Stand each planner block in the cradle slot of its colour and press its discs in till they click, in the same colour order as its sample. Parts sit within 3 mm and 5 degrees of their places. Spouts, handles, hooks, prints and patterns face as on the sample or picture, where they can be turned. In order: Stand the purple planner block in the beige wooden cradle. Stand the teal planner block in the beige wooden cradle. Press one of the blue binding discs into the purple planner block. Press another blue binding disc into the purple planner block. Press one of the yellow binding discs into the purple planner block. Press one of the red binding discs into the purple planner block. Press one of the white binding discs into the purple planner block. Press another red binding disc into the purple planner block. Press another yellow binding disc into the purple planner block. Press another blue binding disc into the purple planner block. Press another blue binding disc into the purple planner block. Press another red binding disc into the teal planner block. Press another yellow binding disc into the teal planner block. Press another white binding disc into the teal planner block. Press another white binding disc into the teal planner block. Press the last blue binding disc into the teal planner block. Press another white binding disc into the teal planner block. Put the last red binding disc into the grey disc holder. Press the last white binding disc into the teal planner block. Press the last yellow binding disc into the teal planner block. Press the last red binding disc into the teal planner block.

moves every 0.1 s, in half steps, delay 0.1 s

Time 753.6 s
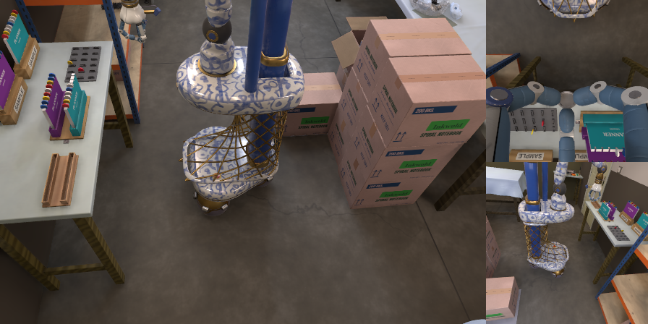C554 R410733561500600500461500408017t500483632i515508632m485508632e483631560

B542517500
B545518500
B546518500
B546517500
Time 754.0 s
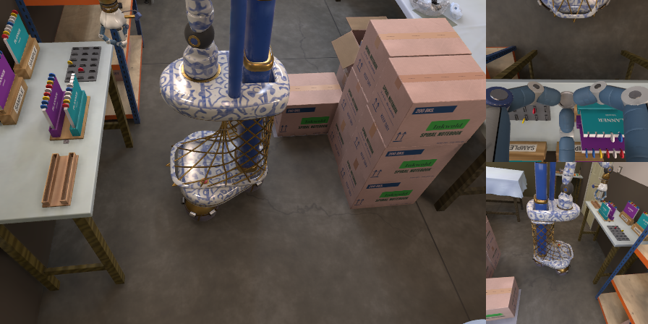C554 R393733551500600500461500408017t500483632i515508632m485508632e467631551

B543516500
B539515500
B534514500
B528511500
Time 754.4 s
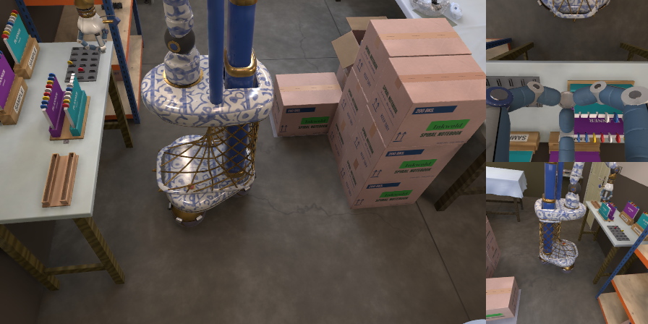C554 R377733542500600500461500408017t500483632i515508632m485508632e450631542

B520508500
B511504500
hold
hold
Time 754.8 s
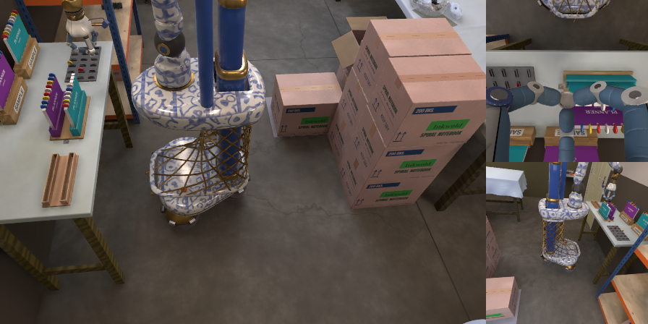C554 R370733539500600500461500408017t500483632i515508632m485508632e442631537

hold
hold
hold
R497502505500504500500
R491504511498508499500
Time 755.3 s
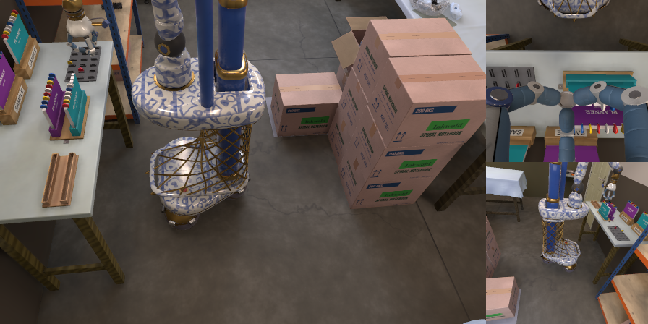C554 R370733539500600500461500408017t500483632i515508632m485508632e442631537

R486508517498514499500
R481510521498518499500
R478512527496522500500
R476512530496524500500
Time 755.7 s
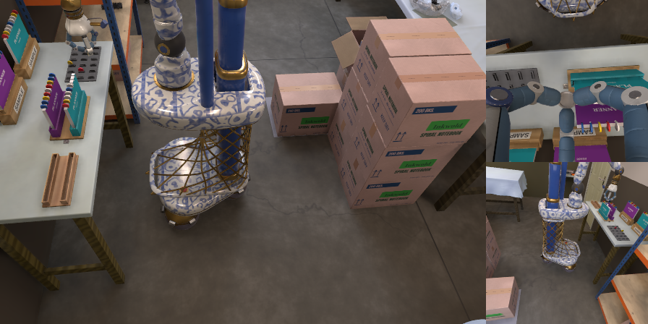C554 R368734542501600499453500412017t500483632i515508632m485508632e438632539

R476512530497524498500
R476512530497524498500
R477514528497524498500
R477514528497524501500
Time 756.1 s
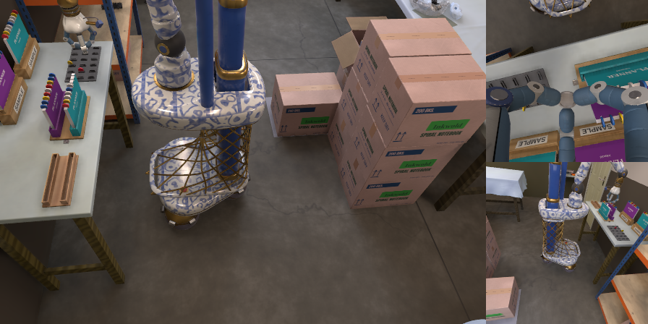C554 R363737548502600496439498421017t500483632i515508632m485508632e431633542

R476514526497524501500
R478516522496524500500
R479518520494522499500
R480518519492518498500
